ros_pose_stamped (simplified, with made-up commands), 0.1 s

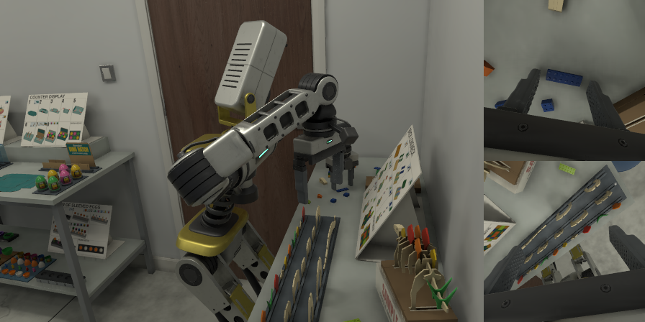R 340 -260 298, 0 0 -100, -41 -91 0, 110. L 277 363 24, 0 0 -100, 74 67 0, 61. Base. Camera 514 -1011 651, -40 85 -34, 92 39 -10
right_pose: {position: {x: 0.3399, y: -0.2596, z: 0.2978}, orientation: {x: 0.978, y: -0.210, z: 0.001, w: 0.001}}
right_gripper: {position: 0.1100}
left_pose: {position: {x: 0.2766, y: 0.3632, z: 0.0243}, orientation: {x: -0.406, y: -0.914, z: -0.002, w: 0.000}}
left_gripper: {position: 0.0612}
base: {forward: 0.0000, left: 0.0000, turn_left: 0.000}

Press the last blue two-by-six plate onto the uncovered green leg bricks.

right_pose: {position: {x: 0.3399, y: -0.2596, z: 0.2977}, orientation: {x: 0.978, y: -0.211, z: 0.001, w: 0.001}}
left_pose: {position: {x: 0.2766, y: 0.3632, z: 0.0143}, orientation: {x: -0.406, y: -0.914, z: -0.002, w: 0.000}}
base: {forward: -0.0001, left: -0.0001, turn_left: 0.000}
